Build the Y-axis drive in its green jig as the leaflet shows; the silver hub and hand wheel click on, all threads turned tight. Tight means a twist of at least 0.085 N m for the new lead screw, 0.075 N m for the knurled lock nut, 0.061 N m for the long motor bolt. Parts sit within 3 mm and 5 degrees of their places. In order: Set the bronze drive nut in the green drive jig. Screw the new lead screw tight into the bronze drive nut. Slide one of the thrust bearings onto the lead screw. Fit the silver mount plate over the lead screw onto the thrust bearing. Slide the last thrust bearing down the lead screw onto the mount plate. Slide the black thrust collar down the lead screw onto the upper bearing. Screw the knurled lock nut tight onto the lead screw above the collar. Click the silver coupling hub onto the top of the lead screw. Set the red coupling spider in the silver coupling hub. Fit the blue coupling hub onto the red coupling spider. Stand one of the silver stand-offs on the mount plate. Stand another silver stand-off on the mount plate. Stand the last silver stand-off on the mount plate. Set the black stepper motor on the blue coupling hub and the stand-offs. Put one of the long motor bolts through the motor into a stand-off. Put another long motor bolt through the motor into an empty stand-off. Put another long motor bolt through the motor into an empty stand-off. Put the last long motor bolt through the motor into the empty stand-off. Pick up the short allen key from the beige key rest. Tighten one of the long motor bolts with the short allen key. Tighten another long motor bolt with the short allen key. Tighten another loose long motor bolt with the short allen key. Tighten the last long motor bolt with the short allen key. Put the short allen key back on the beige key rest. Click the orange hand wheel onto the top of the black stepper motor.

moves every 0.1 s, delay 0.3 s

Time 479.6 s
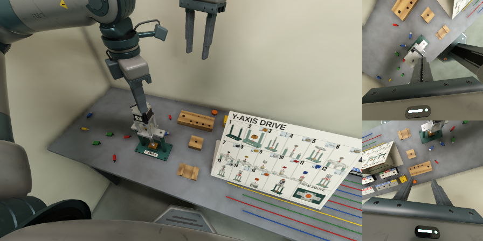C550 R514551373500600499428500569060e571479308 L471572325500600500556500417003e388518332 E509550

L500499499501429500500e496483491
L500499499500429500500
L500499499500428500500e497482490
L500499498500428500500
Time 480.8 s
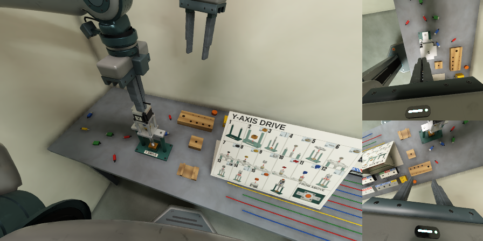C550 R514551373500600500428500569060e571479308 L470571325500600500520500598003e386499322 E509550

L501502498500479500500
L501502498500491500500
L501503499e502499501
L501503499
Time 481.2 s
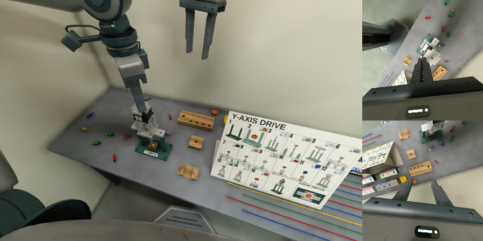C549 R514551373500600500428500569060e571479308 L470571325500600500452500588003e386493319 E509550

L501502499
hold
hold
L501500499
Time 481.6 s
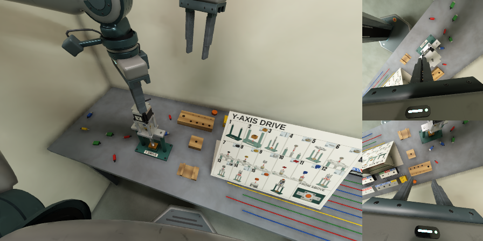C550 R514551373500600500428500569060e571479308 L470572325500600500445500583003e386493318 E509550

L501499499
L501498499
hold
L501499498
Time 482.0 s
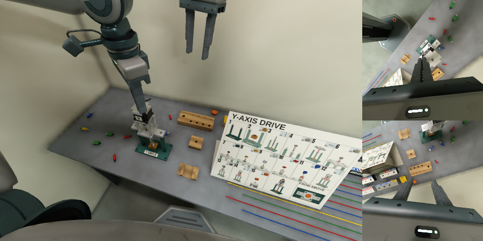C549 R514551373500600500428500569060e571479308 L470572325500600500445500583003e386493318 E509550

L501500498
L501502499
L501502499
L501503499
hold
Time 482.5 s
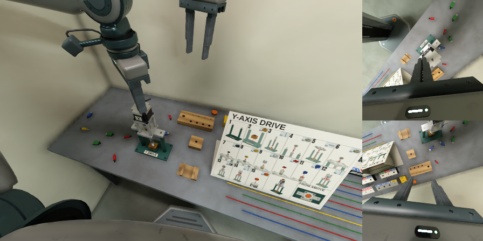C549 R514551373500600500428500569060e571479308 L470572325500600500445500584003e386493318 E509550

hold
L501500499
L501499499
L500498499
hold
L501499499
L501500499
L501502499
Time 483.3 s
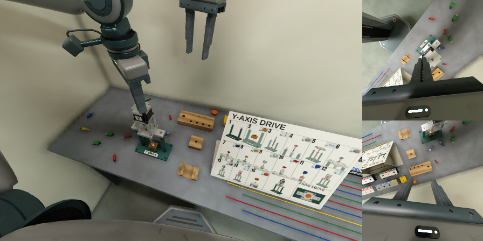C550 R514551373500600499428500569060e571479308 L470572325500600500445500584003e386493318 E509550

L501502499
L501502499
hold
hold
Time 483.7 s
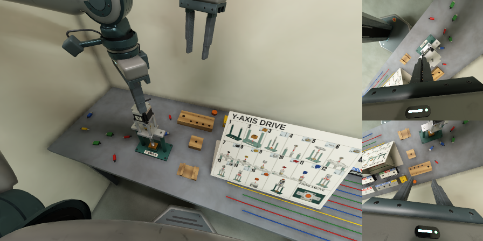C549 R514551373500600500428500569060e571479308 L470572325500600500445500584003e386493318 E509550

L501500499500522500500
L501500499500542500500e499513508
L501500499500547500500
L501500499500538500500
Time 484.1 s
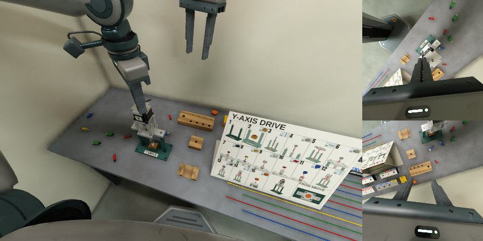C549 R514551373500600500428500569060e571479308 L470573325500600500445500584003e386493319 E509550

L501500499500522500500
hold
L501500499500503500500
hold
